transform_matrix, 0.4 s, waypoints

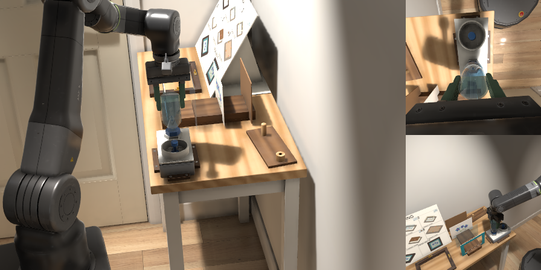R 415 406 145, 0 -1 -100, -99 13 0, 51. Base. Camera 114 -1154 989, 21 83 -51, 96 -27 -5
matrix: -0.125 -0.992 -0.002 0.415 -0.992 0.125 -0.009 0.406 0.009 0.001 -1.000 0.145; gripper: 0.051
base: 0.000 0.000 0.000

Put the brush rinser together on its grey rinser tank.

matrix: -0.852 -0.524 -0.002 0.415 -0.524 0.852 -0.004 0.407 0.003 -0.002 -1.000 0.146; gripper: 0.047
